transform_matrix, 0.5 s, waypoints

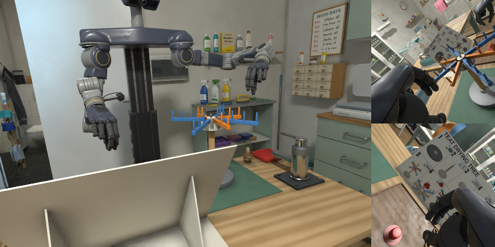R 476 -194 187, 19 -4 -98, 93 34 17, 16, tips 15 31 125, 24 62 125, 7 62 125, -10 40 66, -22 39 60. L 444 376 322, 22 -27 -94, -60 72 -35, 40, tips 15 -19 125, 24 -74 125, 6 -74 125, -10 -40 66, -21 -39 59. Base. Camera 1178 -178 402, -92 32 -23, 34 94 -5
right matrix: -0.326 0.925 0.194 0.476 0.940 0.339 -0.040 -0.194 -0.103 0.170 -0.980 0.187; gripper: 0.016; thumb: 0.015 0.031 0.125; index: 0.024 0.062 0.125; middle: 0.007 0.062 0.125; ring: -0.010 0.040 0.066; little: -0.022 0.039 0.060
left matrix: -0.769 -0.601 0.219 0.444 -0.640 0.720 -0.270 0.376 0.005 -0.348 -0.938 0.322; gripper: 0.040; thumb: 0.015 -0.019 0.125; index: 0.024 -0.074 0.125; middle: 0.006 -0.074 0.125; ring: -0.010 -0.040 0.066; little: -0.021 -0.039 0.059
base: 0.000 0.000 0.000

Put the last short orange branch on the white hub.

right matrix: -0.003 0.998 0.058 0.467 0.993 0.010 -0.120 -0.314 -0.120 0.057 -0.991 0.074; index: 0.024 0.061 0.125; ring: -0.010 0.041 0.066; little: -0.021 0.039 0.060
left matrix: -0.769 -0.601 0.219 0.444 -0.640 0.719 -0.270 0.376 0.005 -0.348 -0.938 0.322; middle: 0.006 -0.074 0.126
